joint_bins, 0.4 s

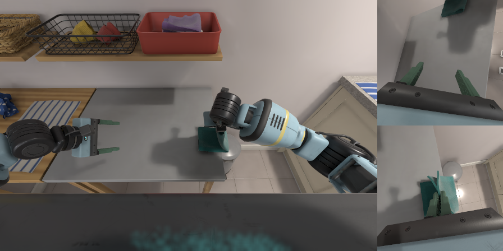R joints 70 27 -67 109 -146 99 64, 500 -117 115, 45 -9 -89, 1 -99 11, 5. L joints 40 77 -42 131 64 -41 -47, 418 263 151, 52 -47 -71, -81 0 -58, 80. Torso joints 487. Base. Head 0 52. Camera 128 0 583, 62 0 -79, 0 -100 0

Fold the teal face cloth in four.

148 116 93 113 134 123 148 0 128 128 128 128 128 128 128 186 128 128 128 128 128 128
